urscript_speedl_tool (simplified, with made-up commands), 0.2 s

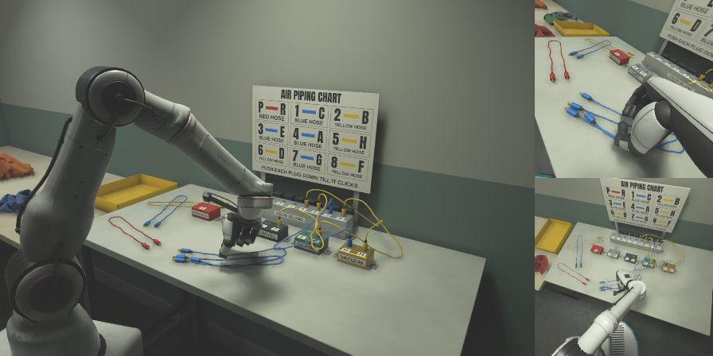R -123 568 1056, -34 94 2, 6 0 100, 4, tips 24 48 154, 26 85 157, 9 62 105, -14 57 94, -30 55 84. Base. Camera 596, 0 30 95, 100 -1 0

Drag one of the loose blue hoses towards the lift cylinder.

speedl(in_tool([0.035, 0.005, 0.036, 0.00, 0.00, 0.00]), a=5)
rq_move(247)
set_thumb([0.000, 0.000, 0.000])
set_index([0.000, 0.000, 0.000])
set_middle([0.000, 0.000, 0.000])
set_ring([0.000, 0.000, 0.000])
set_little([0.000, 0.000, 0.000])
set_base([0.000, 0.000, 0.00])
